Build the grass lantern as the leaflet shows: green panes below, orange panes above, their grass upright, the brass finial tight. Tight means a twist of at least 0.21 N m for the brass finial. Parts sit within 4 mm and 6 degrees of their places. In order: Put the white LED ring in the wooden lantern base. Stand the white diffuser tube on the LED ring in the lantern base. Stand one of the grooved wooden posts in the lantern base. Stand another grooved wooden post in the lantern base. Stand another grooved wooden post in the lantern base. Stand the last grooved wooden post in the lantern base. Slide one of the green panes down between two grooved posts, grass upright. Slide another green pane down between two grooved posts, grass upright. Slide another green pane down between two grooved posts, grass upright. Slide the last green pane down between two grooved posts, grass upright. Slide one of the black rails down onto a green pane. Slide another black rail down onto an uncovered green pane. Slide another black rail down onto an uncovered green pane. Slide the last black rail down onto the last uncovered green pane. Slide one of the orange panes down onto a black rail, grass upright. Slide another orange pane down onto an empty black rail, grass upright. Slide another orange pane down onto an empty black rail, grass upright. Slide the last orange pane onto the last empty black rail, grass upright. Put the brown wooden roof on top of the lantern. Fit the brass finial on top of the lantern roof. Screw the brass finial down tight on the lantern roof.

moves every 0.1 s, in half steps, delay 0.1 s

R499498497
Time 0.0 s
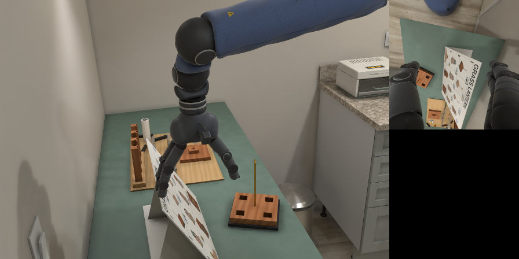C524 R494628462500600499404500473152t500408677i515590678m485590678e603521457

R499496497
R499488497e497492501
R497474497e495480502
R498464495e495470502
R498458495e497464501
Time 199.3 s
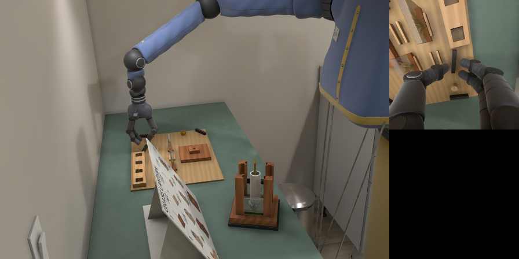C524 R429695663500600500401500516020t500478677i515520678m485521678e512563717

R503528497
R503534497
R502528496500502500500
R501516498
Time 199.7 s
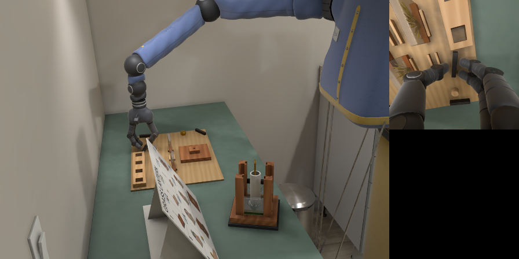C524 R430702662500600500401500516020t500478677i515520678m485521678e511568716

hold
hold
hold
hold
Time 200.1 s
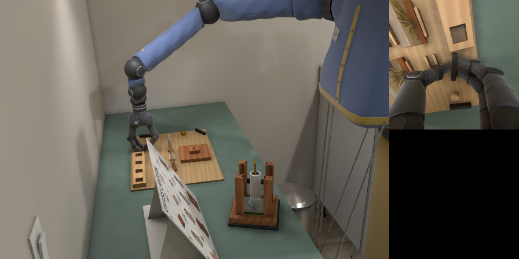C524 R430704662500600500401500516020t500478677i515520678m485521678e511569716

Rt500505500i500495500m500495500
hold
Rt500505500i500494500m500494500
Rt500505500i500494500m500494500
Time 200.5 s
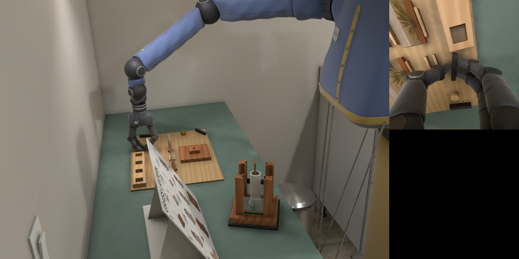C524 R430704662500600500401500516011t500483677i515516678m485516678e511569716

Rt500505500i500494500m500494500
Rt500503499i500498499m500498499
R503498497t500508496i500494497m500494497
Rt500513493i500490495m500490495
Rt500514493i500489495m500489495
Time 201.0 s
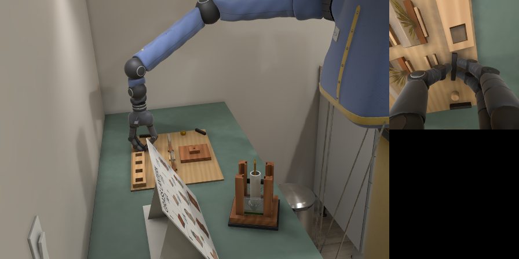C524 R430704662500600500401500516008t500484677i515514678m485514678e511569716

Rt500514494i500488495m500488495
hold
hold
R503478497
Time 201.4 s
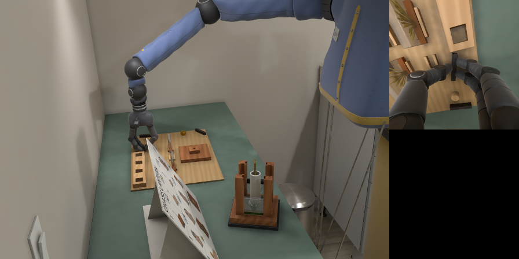C524 R430704662500600500401500516006t500485676i515514678m485514678e511569716

R505458494500498500500
R515434481500492500500e502462505
R529416465500484500500
R542416444501470498500
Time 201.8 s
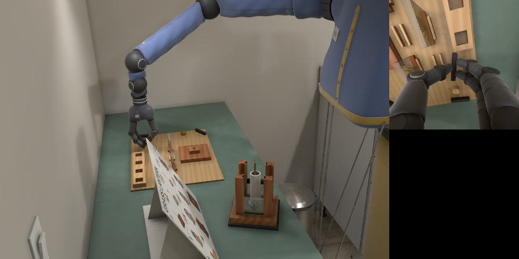C524 R433691658500600500401500510006t500485676i515514678m485514678e512560719

R555430430502454496500
R559446426502444496500e489462480
R559460428502440495500e484466473
R559468428501438494500e484474471
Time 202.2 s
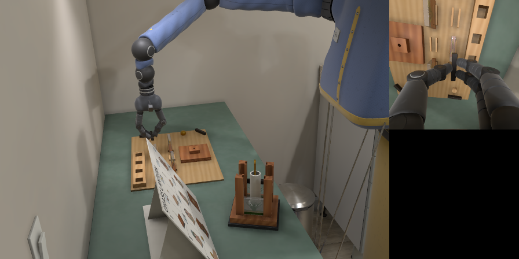C524 R446678641501600502407502465006t500485676i515514678m485514678e511551716

R558472423501438494500e481474465
R564480425501438494500e481482463
R559476421498438495500e480480461
R562482425499438493500e480488461
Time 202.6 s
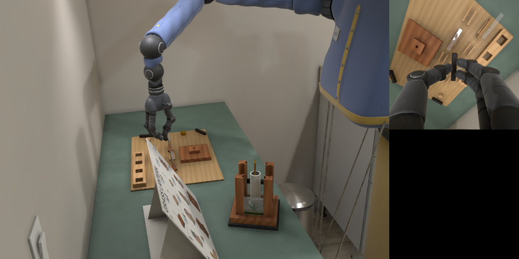C524 R458674627503600503429504429006t500485676i515514678m485514678e507545709

R560476424501440494500e478480451
R562480425501440494500e479484453
R560478424498440495500e481482450
R560480424496440494500e481480445
